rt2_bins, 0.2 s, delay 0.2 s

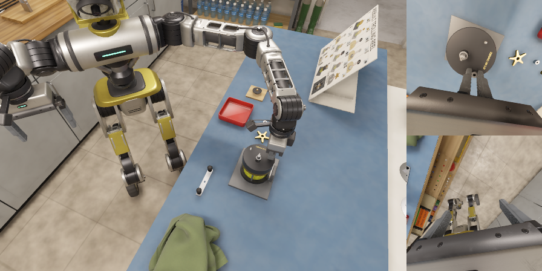R 344 -211 309, 0 0 -100, 0 -100 0, 110. L 531 376 123, 0 0 -100, -77 64 0, 13. Base. Camera 862 25 793, -57 21 -79, 36 93 -2

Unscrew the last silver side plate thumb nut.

0 128 128 128 128 128 128 0 127 128 128 128 128 206 235 128 128 128
